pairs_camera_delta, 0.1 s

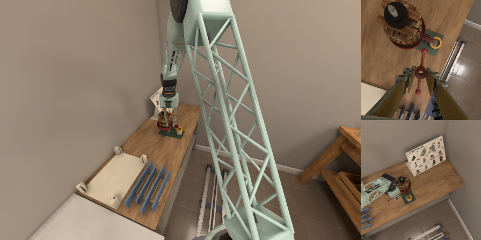R -75 27 944, 0 82 57, 99 6 -9, 33. Base. Head -20 36. Camera 1601, 0 -81 -58

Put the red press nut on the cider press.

position x=-20 y=-48 z=+0 rotation rx=+0.5 ry=-3.1 rz=-1.6 grip=-33 | base forward=+0 left=+0 turn_left=+0.0
